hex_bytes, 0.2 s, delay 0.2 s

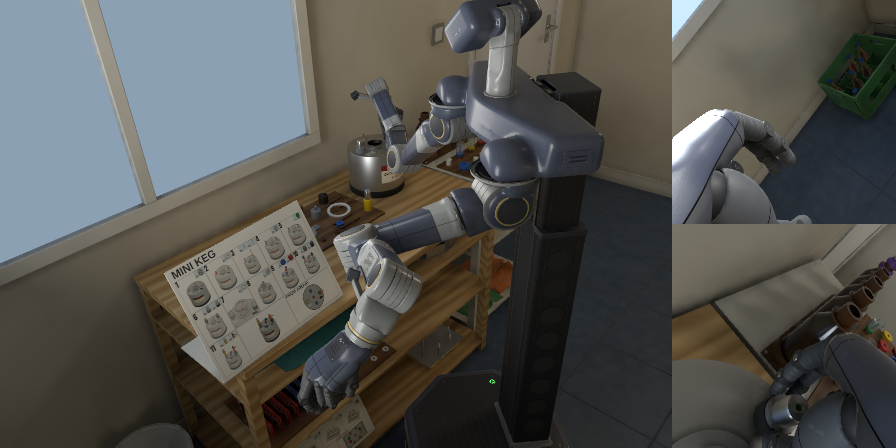R 130 787 1918, 0 100 1, 46 -1 89, 27, tips 13 25 124, 24 66 125, 6 68 125, -10 43 56, -22 42 51. L -66 721 622, 0 100 0, 93 0 37, 45, tips 15 -17 124, 24 -76 126, 7 -77 125, -10 -40 66, -21 -39 60. Base. Camera 979, -4 52 85, 100 8 0

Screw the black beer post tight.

800800800800800800AB27E979C80D80C8468087FF840809800800800800800800800800800800800800899800800800800800800800800800800800800800800800800800800
